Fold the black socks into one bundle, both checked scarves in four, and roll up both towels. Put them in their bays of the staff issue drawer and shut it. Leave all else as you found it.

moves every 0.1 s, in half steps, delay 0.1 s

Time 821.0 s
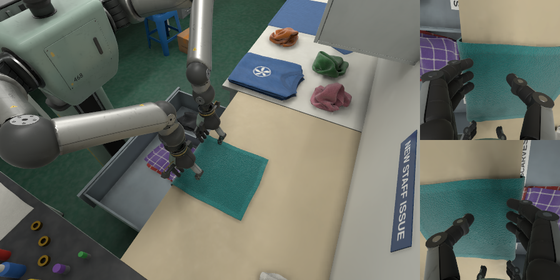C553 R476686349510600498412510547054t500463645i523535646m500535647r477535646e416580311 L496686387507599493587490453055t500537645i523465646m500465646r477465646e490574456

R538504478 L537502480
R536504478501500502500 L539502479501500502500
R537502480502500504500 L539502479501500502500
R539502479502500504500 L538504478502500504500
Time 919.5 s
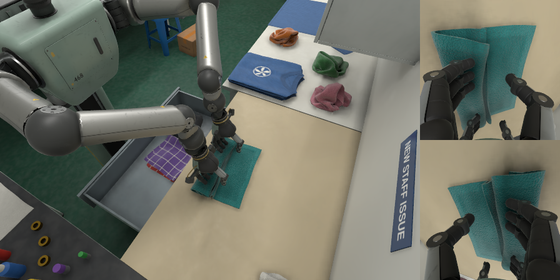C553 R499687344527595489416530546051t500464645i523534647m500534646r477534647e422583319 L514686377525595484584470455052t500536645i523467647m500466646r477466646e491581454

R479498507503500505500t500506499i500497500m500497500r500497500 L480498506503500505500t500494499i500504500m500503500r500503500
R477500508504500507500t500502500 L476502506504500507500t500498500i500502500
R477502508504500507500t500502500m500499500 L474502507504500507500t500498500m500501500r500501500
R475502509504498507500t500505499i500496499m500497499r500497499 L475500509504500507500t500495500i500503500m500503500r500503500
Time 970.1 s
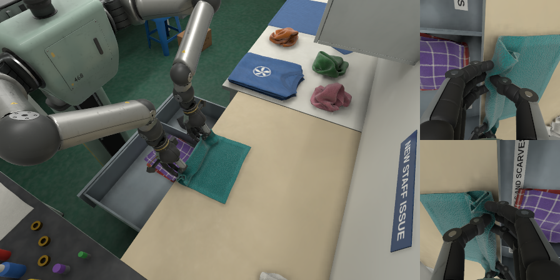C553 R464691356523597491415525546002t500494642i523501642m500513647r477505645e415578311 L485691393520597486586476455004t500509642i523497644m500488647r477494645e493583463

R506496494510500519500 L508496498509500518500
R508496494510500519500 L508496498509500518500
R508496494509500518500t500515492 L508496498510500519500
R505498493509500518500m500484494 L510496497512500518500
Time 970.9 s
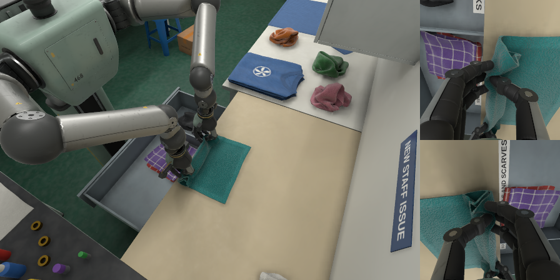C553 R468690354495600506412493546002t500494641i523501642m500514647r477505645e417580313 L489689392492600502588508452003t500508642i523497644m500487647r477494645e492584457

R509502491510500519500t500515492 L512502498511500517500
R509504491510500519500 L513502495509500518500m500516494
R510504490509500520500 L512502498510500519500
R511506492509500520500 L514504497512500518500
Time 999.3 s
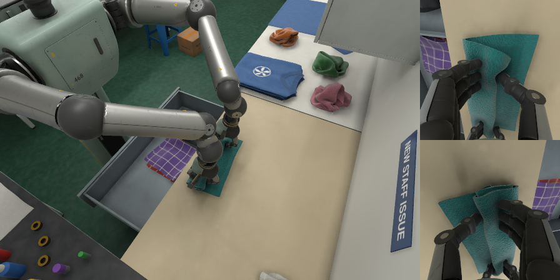C553 R489692348486599510413483546028t500476645i523522646m500522647r477522647e430587332 L507691386484599505587516453028t500524645i523478647m500478647r477478647e489587443

R501494497494502489500t500498500m500502500r500502500 L501496497494498489500t500502500i500498500m500497500r500498500
R500492500495500491500 L500490500495498491500
R498486501497500495500 L498486501497500495500
R496482502497500495500 L496484502498500496500m500501500
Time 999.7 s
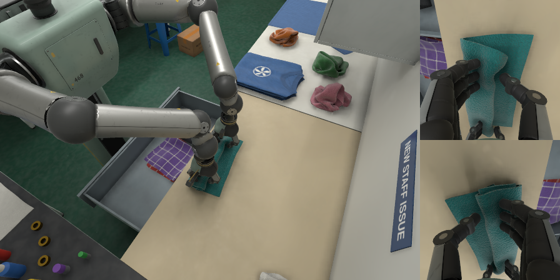C553 R489690348493600507412491547032t500475645i523524646m500524647r477524647e428584328 L508690386491600502588509453033t500525645i523476647m500475647r477476647e490585447

R496482500497500495500 L496484502497500495500
R497484499498500496500 L498482501497500495500
R496484502498500496500 L497482499497500495500
R496482502497500495500 L496484500
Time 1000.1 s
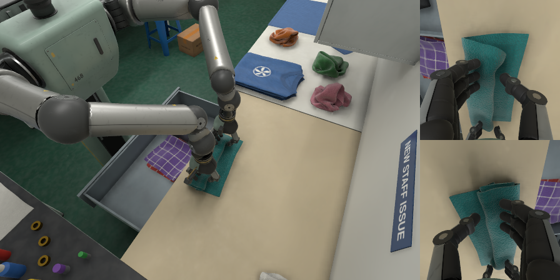C553 R489687348496600505412494547032t500474645i523524646m500524647r477524647e426581326 L508687386494600500588505453032t500526645i523476647m500475647r477476647e490583450

R496484500497500495500 L495486503498500496500
R488486504 L489486506
R481490510 L481488510
R478492514 L477490512
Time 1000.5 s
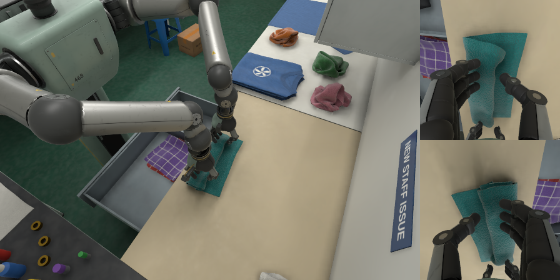C553 R488684348499600503412497547032t500474645i523524646m500524647r477524647e424579323 L507684386496600499588502453032t500526645i523476647m500476647r477476647e491581453

R477492512 L475492513
R476492510 L477492512
R479492511 L478492510
R486494508 L483494507
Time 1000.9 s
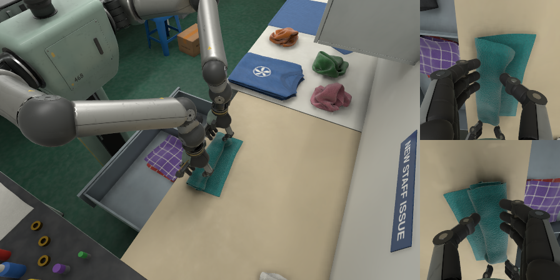C553 R483683351499600503412497548032t500474645i523524646m500524647r477524647e422577321 L502683389496600499588502453032t500526645i523476647m500476647r477476647e491579456

hold
hold
L500498500
R496500502 L498498501
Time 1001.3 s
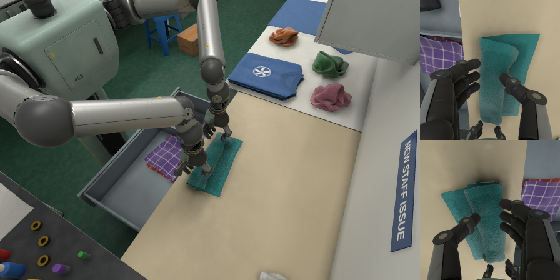C553 R482682351499600503412497548032t500474645i523524646m500524647r477524647e422576320 L501682390496600499588503453032t500526645i523476647m500476647r477476647e491579457

R491504505 L493502504
R484508508 L487508505
R481510508 L485510506
R482510509 L486510508
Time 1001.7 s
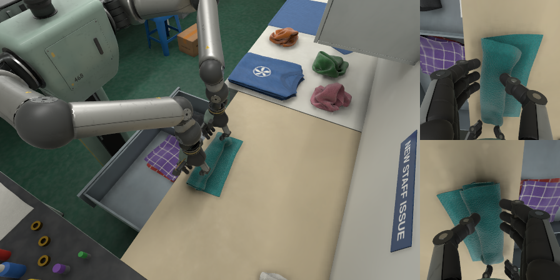C553 R480684353499600503412497548032t500474645i523524646m500524647r477524647e421577320 L499684390496600499588503453032t500526645i523476647m500476647r477476647e491579458

R484510508 L486510508e500498500
R484510508 L486510508e500500500
R483510507 L485508506
R483508507 L485508506
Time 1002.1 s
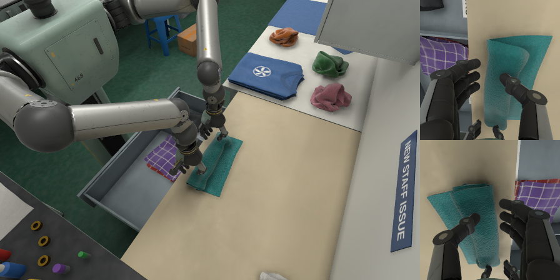C553 R477687354498600503412497548032t500474645i523524646m500524647r477524647e421578318 L497686392496600499588503453032t500526645i523476647m500476647r477476647e492580459

R489504506 L491504505
hold
L498500501
hold
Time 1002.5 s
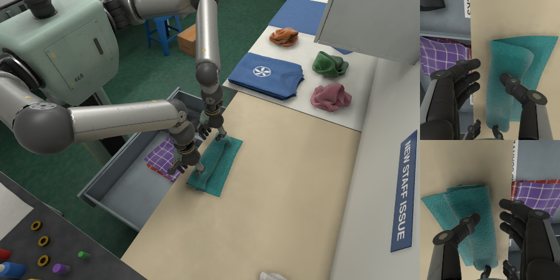C553 R476688355499600503412497548032t500474645i523524646m500524647r477524647e421579318 L495687392496600499588503453032t500526645i523476647m500476647r477476647e492581459

hold
hold
R508496494t500501500i500499500m500499500r500499500 L507494496t500498500i500501500m500501500r500501500
R518494488t500502500m500498500r500498500 L516492492t500495498i500503499m500503499r500503499
R522492486t500503499m500499500 L520492487t500497500i500503500m500503500r500503500
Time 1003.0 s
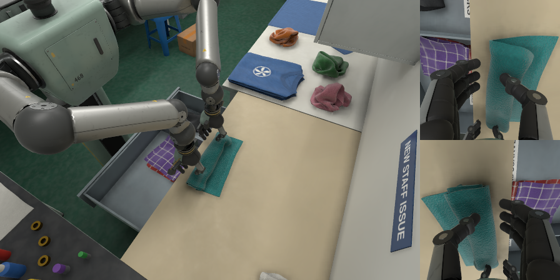C553 R476687355499600503412497548032t500474645i523524646m500524647r477524647e421579318 L496687392496600499588503453032t500525645i523476647m500476647r477476647e492581459

R523492488t500506498i500498499m500497499r500497499 L520492487t500497500i500502500m500501500r500501500
R523492488t500503500i500498500m500497500r500497500 L519492490t500495499i500503500m500502500r500502500
R523494488t500502500i500499500m500499500r500499500 L520494491t500498500m500502500r500502500
R525498487501500502500t500504499i500498500m500498500r500498500 L524498494501500502500t500500501i500501500m500500501r500501500
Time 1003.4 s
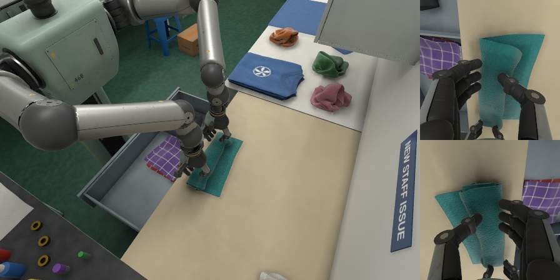C553 R482686352498600504412497547025t500479644i523522646m500521646r477521646e422579320 L501686389496600499588503453026t500521645i523479647m500478646r477478647e491580456

R526504486504500503500t500501500i500499500m500498500r500498500 L528502497502500504500t500498500i500502500m500501500r500502500
R526506486502500504500t500499500i500501500m500501500r500499500 L531506499503500505500t500500501i500501500m500501500r500501500
R526506484502500504500t500502500i500499500m500499500r500498500 L530506500503500505500t500496500i500504500m500505500r500504500
R526506486502500504500t500500501r500499500 L530504500503500505500i500505500m500505500r500505500
